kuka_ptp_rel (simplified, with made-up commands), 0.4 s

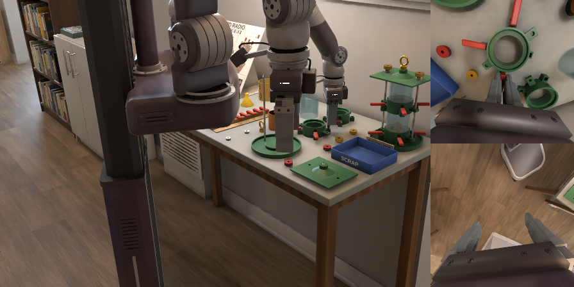R joints 58 -4 20 131 1 34 -39, 191 -394 332, 0 0 -100, 34 94 0, 94. L joints 13 55 50 40 0 35 -24, 506 296 47, 0 0 -100, 18 98 0, 11. Torso joints 815. Base. Camera 0 -1175 686, 7 91 -42, 99 -10 -6

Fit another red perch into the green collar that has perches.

R: PTP_REL {A1 -0.05, A2 -0.01, A3 -0.01, A4 0.00, A5 -0.02, A6 0.01, A7 0.07}
L: PTP_REL {A1 0.15, A2 1.60, A3 -0.33, A4 -0.76, A5 0.29, A6 -0.70, A7 -0.41}
L: GRIP(0.0)
